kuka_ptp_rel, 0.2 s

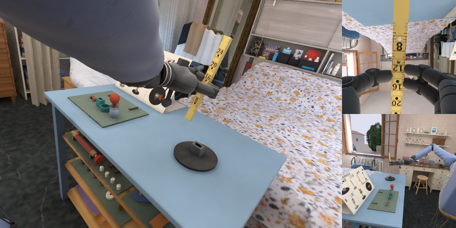R joints 121 53 -133 127 2 -50 26, 870 -177 262, 94 27 -20, -25 96 11, 19, tips 0 -24 158, 15 18 160, -15 18 160. Torso joints 502. Base. Camera 487 -648 422, 46 78 -43, 89 -43 18

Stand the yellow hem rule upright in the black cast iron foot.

PTP_REL {A1 -5.26, A2 2.30, A3 -2.32, A4 -2.14, A5 16.40, A6 4.95, A7 -16.47}
GRIP(4.6)
